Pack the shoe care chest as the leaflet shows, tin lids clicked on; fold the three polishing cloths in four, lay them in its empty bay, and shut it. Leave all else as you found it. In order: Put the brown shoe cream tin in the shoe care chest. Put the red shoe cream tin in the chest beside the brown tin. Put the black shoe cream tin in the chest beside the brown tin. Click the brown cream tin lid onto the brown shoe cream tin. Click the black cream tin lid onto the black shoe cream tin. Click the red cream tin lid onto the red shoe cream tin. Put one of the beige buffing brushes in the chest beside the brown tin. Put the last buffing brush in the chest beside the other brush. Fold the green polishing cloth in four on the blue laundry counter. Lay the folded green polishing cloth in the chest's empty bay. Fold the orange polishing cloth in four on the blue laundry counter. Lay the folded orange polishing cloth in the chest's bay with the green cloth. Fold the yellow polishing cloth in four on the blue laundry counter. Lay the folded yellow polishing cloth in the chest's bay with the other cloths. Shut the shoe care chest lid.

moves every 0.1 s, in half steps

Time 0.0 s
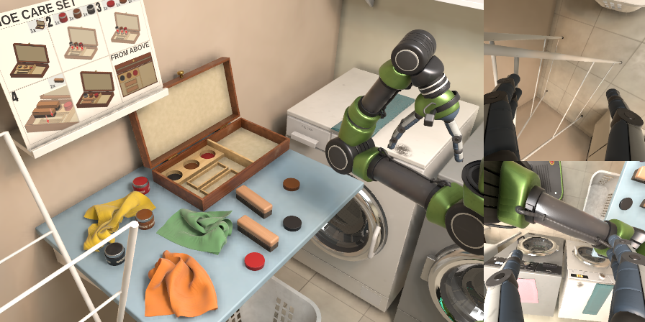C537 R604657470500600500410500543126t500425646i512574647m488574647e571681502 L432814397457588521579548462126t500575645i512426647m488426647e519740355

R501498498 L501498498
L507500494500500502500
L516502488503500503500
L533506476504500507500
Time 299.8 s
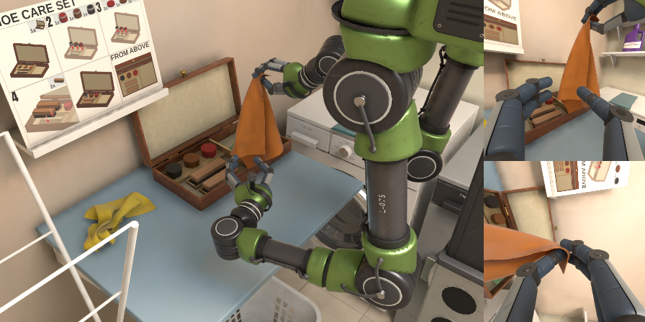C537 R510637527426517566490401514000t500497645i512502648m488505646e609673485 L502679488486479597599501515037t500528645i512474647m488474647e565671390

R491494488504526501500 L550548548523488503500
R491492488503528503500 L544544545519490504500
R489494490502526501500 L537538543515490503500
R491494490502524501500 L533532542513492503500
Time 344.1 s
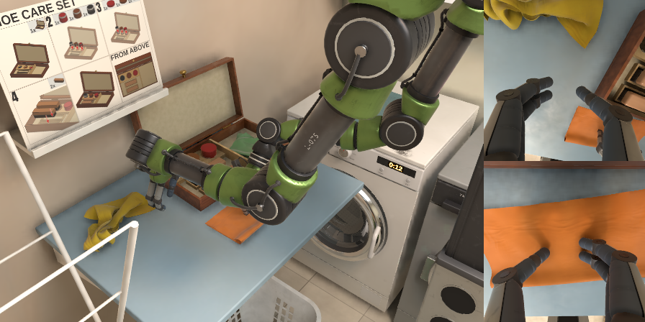C537 R506733508496600503561500579044t500469645i512530646m488530647e597653491 L445711490490599508544497590035t500527646i512475646m488474647e514648421

R502508500
R502508500
hold
R502508500
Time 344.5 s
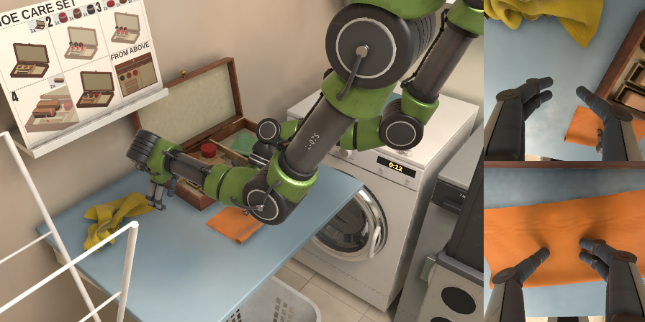C537 R506733508496600503561500579044t500469645i512530646m488530646e597653491 L445710490490599508544497590035t500527646i512475646m488474647e514648421

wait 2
Rt500504500i500496500m500497501
Rm500496501
R504506499t500505500i500496500
Rt500504500i500496500
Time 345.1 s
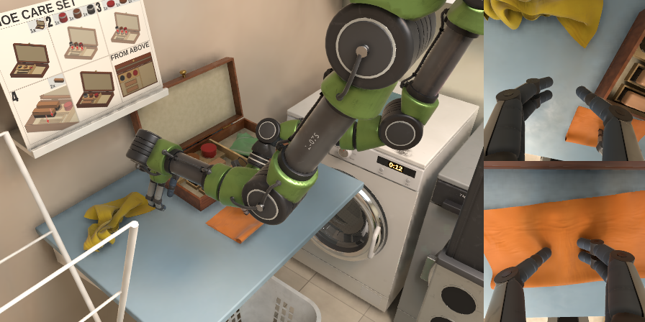C537 R505733508496600503561500579038t500472645i512527646m488528646e596653491 L445711490490599508544497590035t500527646i512475646m488474647e514648422

R503506497t500504500i500496500m500496500
Rt500504500i500496500
R503504497t500504500i500496500
Rt500504500i500496500m500496500
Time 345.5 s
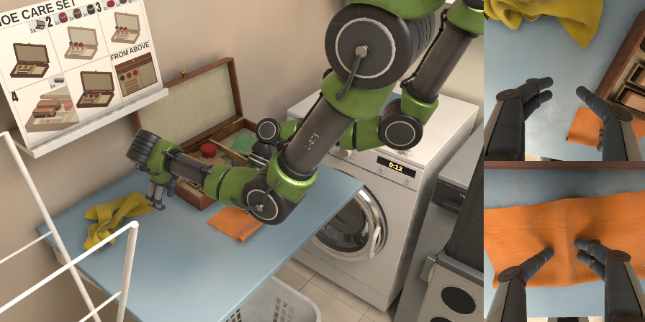C537 R505733508496600503561500579031t500476645i512523646m488526646e597653491 L445711490490599508544497590035t500527646i512475646m488474647e514648421

R504506499t500504500i500496500m500497501
Rt500504500i500496500m500497501
Rt500504500i500496500m500497501
Rt500504500i500496500m500496500
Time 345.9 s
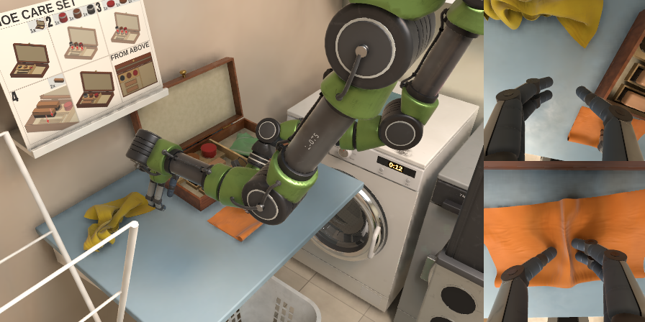C537 R505733508496600503561500579023t500480645i512519646m488523646e597653491 L445710490490599508544497590035t500527646i512475646m488474647e514648421

Rt500504500i500496500
R503506497t500504500i500496500m500496500
Rt500504500i500496500m500497501
Rt500504500i500496500m500497501
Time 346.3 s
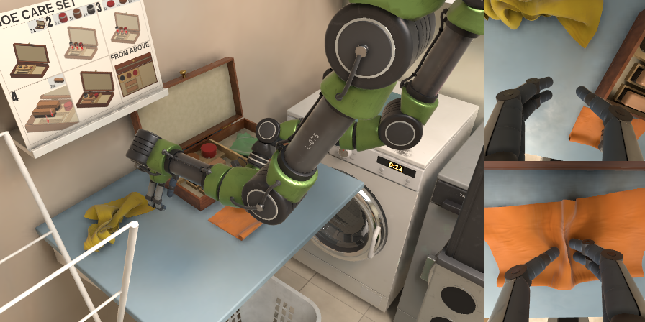C537 R505733508496600503561500579015t500485645i512515646m488520646e596653491 L445711490490599508544497590035t500527646i512475646m488474647e514648421

Rt500504500i500495500m500497501
Rt500504500i500495500m500497501
Rt500504500i500495500m500496501
Rt500505500i500495500
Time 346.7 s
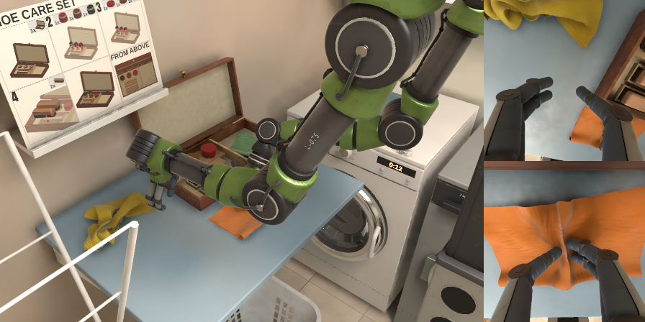C537 R505733508496600503561500579008t500488645i512511647m488517646e597653491 L445710490490599508544497590035t500527646i512475646m488474647e514648421

Rt500505500i500494500m500496501 L501500498
Rt500505500i500494499m500496500
Rt500506500i500493499m500495500
Rt500504500i500497499m500495500
